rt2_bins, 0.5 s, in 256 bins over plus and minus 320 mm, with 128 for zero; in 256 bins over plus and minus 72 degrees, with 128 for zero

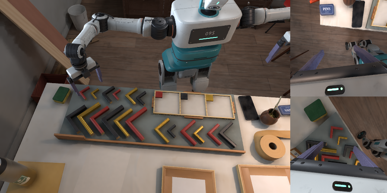R 239 -647 128, 0 0 -100, -51 86 0, 128. L 291 365 212, 0 0 -100, 0 -100 0, 128. Base. Camera 871 -448 975, -52 8 -85, 16 99 -1

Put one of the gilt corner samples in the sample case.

0 128 128 106 128 127 128 82 128 128 128 128 128 128 0 128 128 128
